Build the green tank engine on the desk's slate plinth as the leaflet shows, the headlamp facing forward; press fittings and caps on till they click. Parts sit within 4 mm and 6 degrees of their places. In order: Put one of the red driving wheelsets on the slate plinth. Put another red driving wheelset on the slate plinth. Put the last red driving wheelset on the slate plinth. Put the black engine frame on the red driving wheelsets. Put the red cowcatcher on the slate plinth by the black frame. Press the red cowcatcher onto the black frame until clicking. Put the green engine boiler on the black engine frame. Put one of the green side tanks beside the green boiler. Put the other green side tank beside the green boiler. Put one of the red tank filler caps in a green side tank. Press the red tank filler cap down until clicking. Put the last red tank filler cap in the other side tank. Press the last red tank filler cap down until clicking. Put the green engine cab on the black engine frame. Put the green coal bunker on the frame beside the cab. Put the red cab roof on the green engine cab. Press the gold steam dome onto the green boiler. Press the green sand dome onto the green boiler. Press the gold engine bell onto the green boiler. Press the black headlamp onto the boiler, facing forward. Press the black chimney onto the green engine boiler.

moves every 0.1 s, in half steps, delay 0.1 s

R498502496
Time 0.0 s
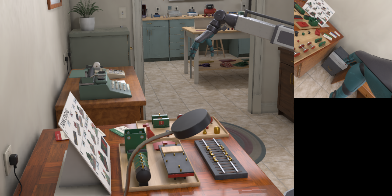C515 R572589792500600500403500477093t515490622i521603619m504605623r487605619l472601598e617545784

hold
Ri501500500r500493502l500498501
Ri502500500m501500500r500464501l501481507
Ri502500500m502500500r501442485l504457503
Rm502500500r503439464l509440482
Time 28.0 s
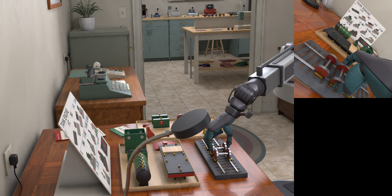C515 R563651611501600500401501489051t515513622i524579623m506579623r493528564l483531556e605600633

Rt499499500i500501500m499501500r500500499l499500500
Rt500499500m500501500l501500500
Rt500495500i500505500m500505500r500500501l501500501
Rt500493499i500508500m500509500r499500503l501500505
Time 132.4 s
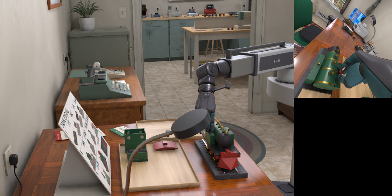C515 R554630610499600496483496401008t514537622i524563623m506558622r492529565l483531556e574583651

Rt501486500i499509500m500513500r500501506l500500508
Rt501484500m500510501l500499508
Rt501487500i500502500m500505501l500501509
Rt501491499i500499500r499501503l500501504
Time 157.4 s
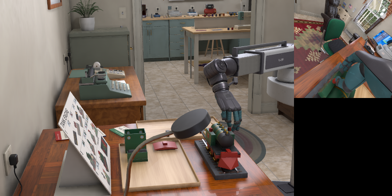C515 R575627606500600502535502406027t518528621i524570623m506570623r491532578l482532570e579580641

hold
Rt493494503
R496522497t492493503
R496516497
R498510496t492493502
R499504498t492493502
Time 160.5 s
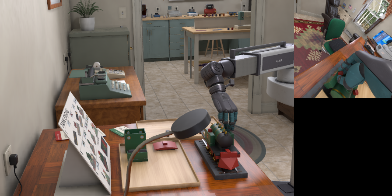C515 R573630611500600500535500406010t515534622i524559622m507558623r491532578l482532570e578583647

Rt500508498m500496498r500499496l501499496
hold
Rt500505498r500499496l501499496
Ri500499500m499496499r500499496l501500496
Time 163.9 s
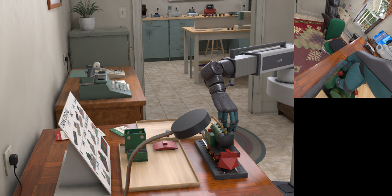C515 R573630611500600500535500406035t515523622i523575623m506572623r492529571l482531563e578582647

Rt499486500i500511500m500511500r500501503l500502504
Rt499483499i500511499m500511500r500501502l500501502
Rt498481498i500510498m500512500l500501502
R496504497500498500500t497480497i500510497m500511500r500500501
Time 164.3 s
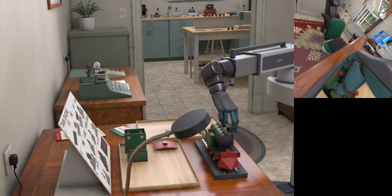C515 R573630611500600500535500406064t517509622i523590623m506586623r491531577l482532568e578582647

Rt497480497i500510497m500511500
Rt497482497m500511500l500500501
Rt500495501m500508500l500500501
Rt501504503m500505500
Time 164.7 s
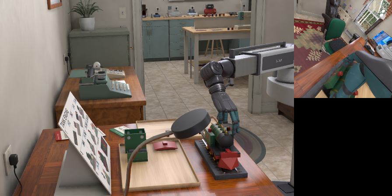C515 R573630611500600500536500407093t514485619i524602620m506600623r491531578l482533569e577582647

R499504498t501508503l500500501
hold
hold
hold
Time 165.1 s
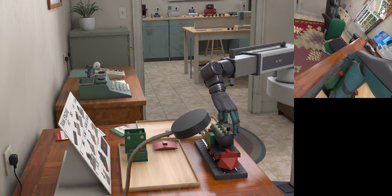C515 R573630611500600500536500407093t515490622i524603619m507605623r491531578l482532570e577582647

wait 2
R499492498
R497470499
R489454501500506500500
R478448504500512500500
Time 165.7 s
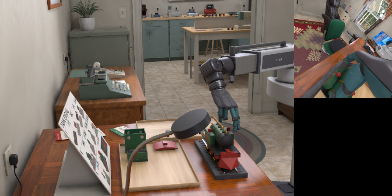C515 R572625611500600500536500407093t515490622i524603619m507605623r491531578l482532570e577580647

R462460508500522500500
R444478513500530500500
R435494517500536500500
R431502519500538500500
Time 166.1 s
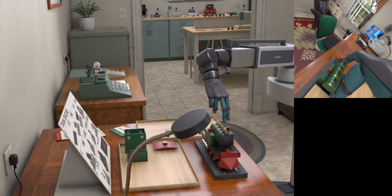C515 R563618614500600500518500402093t515490622i524603619m507605623r491531578l482532570e574572650

R429508520500540500500
R431514519500540500500
R431516519500540500500
R428518518501538502500
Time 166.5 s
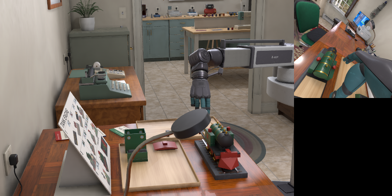C515 R549619619501600500489500401093t515490622i524603619m507605623r491531578l482532570e568573655

R428520518501538502500
R431520519501540502500
R431520519501540502500
R429520520501540502500
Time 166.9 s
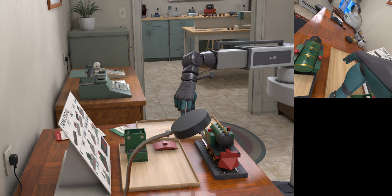C515 R534622623501600500461500408093t515490622i524603619m507605623r491531578l482532570e562575658

R428518518500540500500
R430518517500540500500
R431520519501538502500
R429520520501538502500
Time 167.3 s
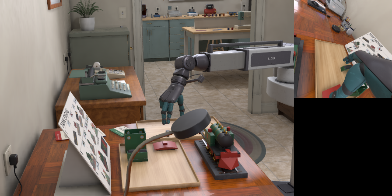C515 R519625627501600500436500423093t515490622i524603619m507605623r491531578l482532570e555578659

R429520520501540502500
R430520517501540502500
R430520517503540501500
R431520519503540501500
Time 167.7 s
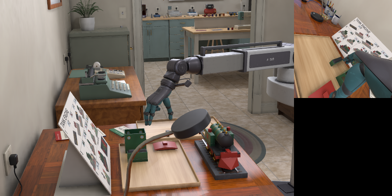C515 R504628632501600500417500445093t515490622i524603619m507605623r491531578l482532570e547580658

R431520519501540502500
R429520520501538502500
R433520518501536502500
R438520515501534502500
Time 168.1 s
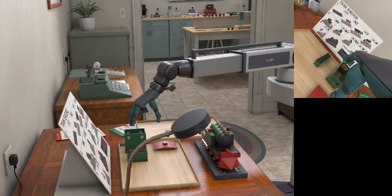C515 R490631637501600500404501470093t515490622i524603619m507605623r491531578l482532570e537583656

R452522511502528499500
R465522506502520499500
R478518504501512502500
R489512501501506502500
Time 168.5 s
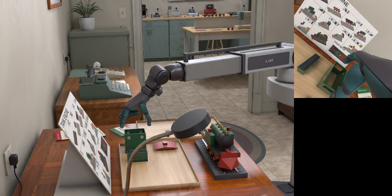C515 R481635640501600500401501488093t515490622i524603619m507605623r491531578l482532570e529586653

hold
hold
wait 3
Ri499500500m499495501
Ri496500500m498474499
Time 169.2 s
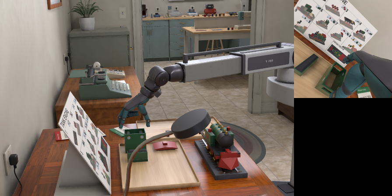C515 R480635640500600500401500490093t515490622i524603619m507605623r491531578l482532570e528587653

Ri494500499m498446484
Ri494500499m500442467
Rm502459466
Ri498500500m502483478
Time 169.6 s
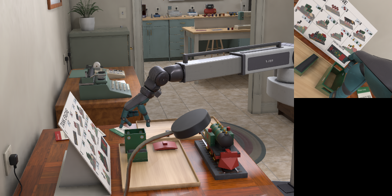C515 R480636640500600500401500490074t515490622i518603619m504554610r491531578l482532570e528587653

Rm501495491
hold
hold
R499514498
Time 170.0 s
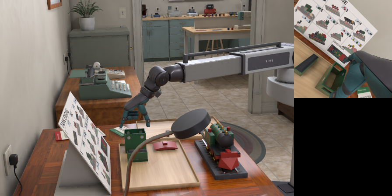C515 R480636640500600500401500490065t515490622i516603619m506537587r491531578l482532570e528587653

R501526497
R498532496
R498532496
R499528498
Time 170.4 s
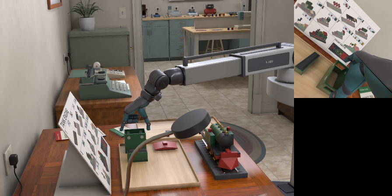C515 R480640640500600500401500490065t515490622i516603619m506537587r491531578l482532570e529590653

R499522498
R499518498
R499514498
hold
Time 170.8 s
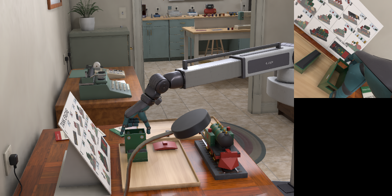C515 R480644640500600500401500490065t515490622i516603619m506537587r491531578l482532570e529594653

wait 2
Rt500505500i500497501
Rt500508500i500494502
Rt500511500i499491502
Rt500505500i500497501
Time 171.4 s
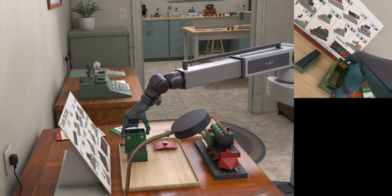C515 R480644640500600500401500490058t515496622i516600620m506537587r491531578l482532570e529594653

Rt500506501i500496501m500499498r500500498l501500500
Rt500508501i501492502m500498496r500499496l501499497
R498496496t500511501i500488503m500498496l501499496
R498484496t500512501i500488503m500498496r500499496l501499496
R499474498t500514501i500487503m500498496r500499496l501499496
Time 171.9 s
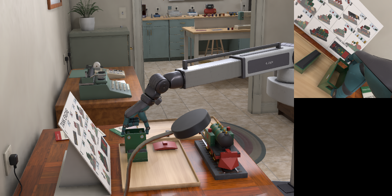C515 R480643640500600500401500490054t515497622i516598620m506535584r492531576l482532568e529594653

R499472498t500517501i500486503m500498496r500499496l501500497
R499478498t500519500m500499496r500499496l501500497
R498490496t500521500i500486502m500499496r500499496l501500497
Rt501523500i501484502r500499496l501500497
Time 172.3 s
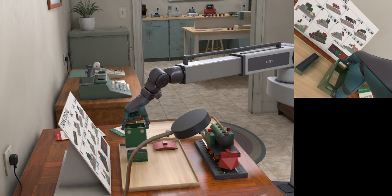C515 R480637640500600500401500490053t515497622i516597621m506533579r492529571l483531563e529589653

Rt501523500i500482503m500500497r500499496
Rt501524500i500480503m500500497r500500496l501500498
R508496498
R522484496t502526500i501479503m500500496r500500497l500500498
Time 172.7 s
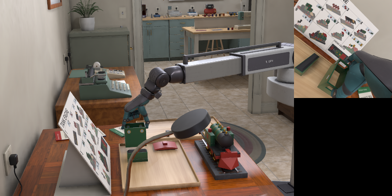C515 R480637640500600500401500490052t515497622i515597621m507533575r492528567l483531559e529588653

R546472493
R572462491m500500497r500500497
R587456490
R592456487
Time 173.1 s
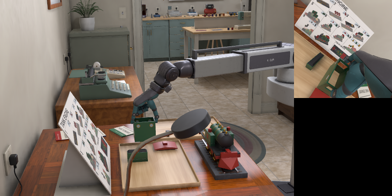C515 R492629638500600500401500490053t515496622i516596621m507533571r492528565l483531557e538583653

R594454487
R597456487
R597454487
R595456488
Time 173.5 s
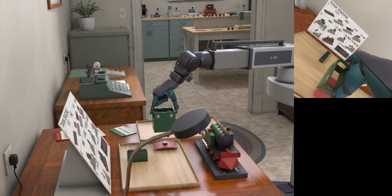C515 R513619636500600500401500490053t515496622i516595621m507532571r492528565l483531557e558574652

R594456487
R594456487
R597458487
R598464487
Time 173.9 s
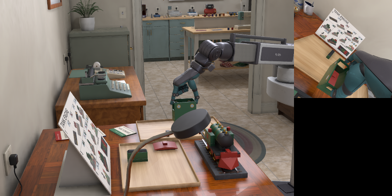C515 R531610634500600500400500490053t515496622i516595621m507532571r492528565l483531557e577566651

R598476487
R596492486
R581512488
R558530491
